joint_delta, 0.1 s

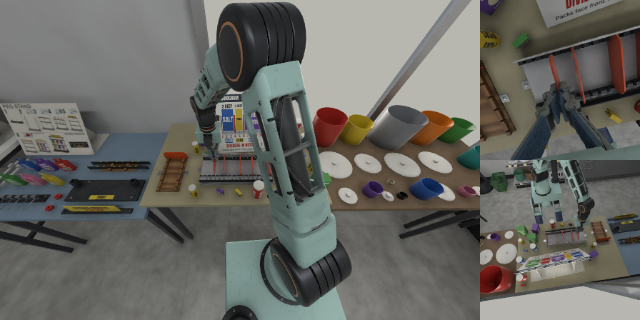R joints -22 34 5 101 -5 46 33, 479 217 898, 0 -1 -100, -6 -100 1, 2. Torso joints 346. Base. Camera -5 130 1476, 62 -4 -78, -7 -100 0

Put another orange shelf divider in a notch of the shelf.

R503519500501501477497498
